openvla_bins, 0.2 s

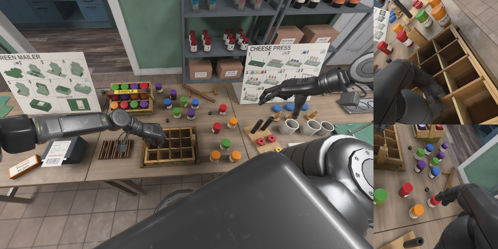R 327 -57 503, 0 56 83, -81 -49 33, 96, tips 15 -12 123, 23 106 124, 6 106 125, -10 40 67, -21 39 60. L -132 90 653, 6 56 83, -99 14 -2, 0, tips 15 -40 124, 24 -53 126, 7 -54 125, -10 -43 56, -22 -42 51. Base. Head -27 56. Camera 1458, 0 -56 -83

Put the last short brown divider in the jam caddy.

128 128 128 128 128 128 255 128 128 128 128 128 128 128 128 128 128 128 128 128 128 128 128 129 129 128 128 128 0 128 128 128 128 128 128 128 128 128 128 128 128 128 128 128 128 128 128 128 128
